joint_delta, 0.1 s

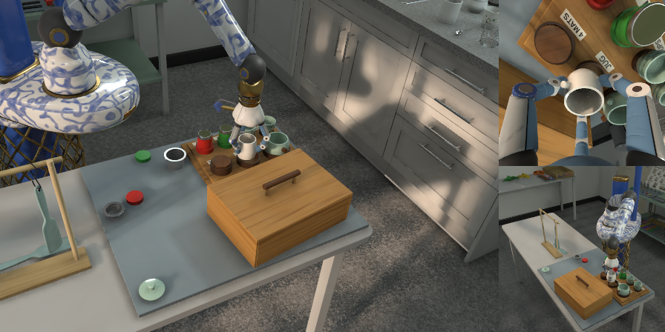R joints -38 57 -34 89 39 47 -81, 562 136 106, 0 -1 -100, 34 94 -1, 54, tips 0 -33 146, 32 18 146, -31 18 146. Torso joints 590. Base. Camera 997 -916 979, -28 71 -64, 91 42 6

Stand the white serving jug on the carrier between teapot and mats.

R495514509486504494513485t500511496i481492494m519493494 B500500500
